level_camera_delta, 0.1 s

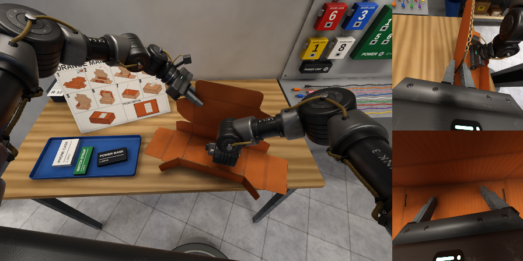R 111 679 429, 9 79 61, 99 0 -15, 104. L 14 477 501, 73 64 -23, -30 0 -95, 15. Base. Head 7 53. Camera 697, 0 79 61, 100 0 0

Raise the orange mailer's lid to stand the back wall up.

R501511502498499500501 L500502503500500500485
